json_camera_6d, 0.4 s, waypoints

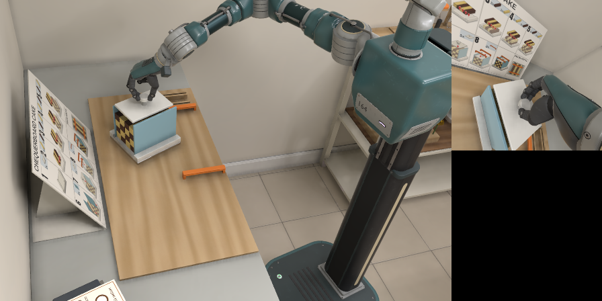R -250 -166 1502, -10 70 71, -99 -16 3, 20, tips 15 28 124, 24 62 125, 7 65 125, -11 43 56, -22 42 51. Base. Camera 1128, 10 -72 -68
{"arm": {"position": [-0.250, -0.166, 1.502], "rotation": [-0.134, 0.694, -0.707, -0.986, -0.163, 0.027], "gripper": 0.020, "thumb": [0.015, 0.028, 0.124], "index": [0.024, 0.062, 0.125], "middle": [0.007, 0.065, 0.125], "ring": [-0.011, 0.043, 0.056], "little": [-0.022, 0.042, 0.051]}, "base": [0.000, 0.000, 0.000]}

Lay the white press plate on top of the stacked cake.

{"arm": {"position": [-0.251, -0.160, 1.508], "rotation": [-0.134, 0.694, -0.707, -0.986, -0.163, 0.026], "gripper": 0.005, "thumb": [0.016, 0.048, 0.118], "index": [0.023, 0.054, 0.122], "middle": [0.006, 0.054, 0.121], "ring": [-0.010, 0.042, 0.056], "little": [-0.021, 0.042, 0.051]}, "base": [0.000, 0.000, 0.000]}
